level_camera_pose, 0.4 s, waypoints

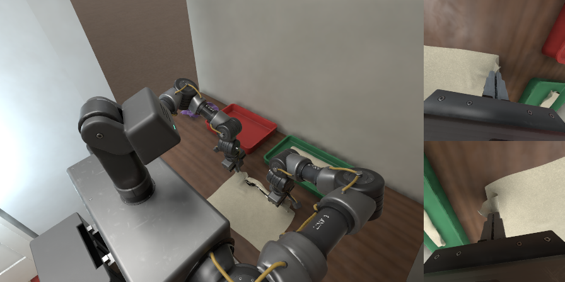R 218 861 516, 18 97 16, -71 24 -66, 2. L 47 861 700, 17 97 16, 71 -24 66, 2. Base. Camera 1755, -6 68 73, 100 9 0
R555715379518597516429524434002 L512715425517597516571476566002 B500500500

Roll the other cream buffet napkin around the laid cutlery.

R553715378518597517429525434005 L511715424518597517571475566000 B499500500
